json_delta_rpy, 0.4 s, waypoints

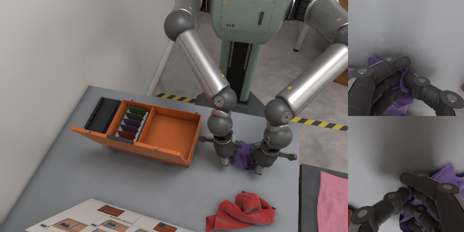R 650 47 37, 1 22 -98, -100 0 -1, 0, tips 0 -4 143, 23 1 144, 0 12 148, -23 0 144. L 648 153 35, 0 -5 -100, 100 0 0, 0, tips 0 5 142, 23 -3 144, 0 -12 147, -23 -4 144. Base. Camera 1040 26 896, -51 -23 -83, -29 95 -9

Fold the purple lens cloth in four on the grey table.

{"right": {"position": {"x": -1.8, "y": 0.1, "z": 11.1}, "rotation": {"roll": 0.2, "pitch": 0.0, "yaw": 0.0}, "thumb": {"thumb_x": 0.0, "thumb_y": 8.7, "thumb_z": -4.3}, "index": {"index_x": 0.0, "index_y": -0.1, "index_z": 0.0}, "middle": {"middle_x": 0.0, "middle_y": -10.8, "middle_z": -4.0}, "ring": {"ring_x": 0.0, "ring_y": 0.6, "ring_z": 0.0}}, "left": {"position": {"x": -1.8, "y": 0.8, "z": 10.9}, "rotation": {"roll": -0.6, "pitch": -0.1, "yaw": 0.0}, "thumb": {"thumb_x": 0.0, "thumb_y": -4.7, "thumb_z": -2.7}, "index": {"index_x": 0.0, "index_y": -0.7, "index_z": 0.1}, "middle": {"middle_x": 0.0, "middle_y": 8.2, "middle_z": -2.5}, "ring": {"ring_x": 0.0, "ring_y": 0.4, "ring_z": 0.1}}}
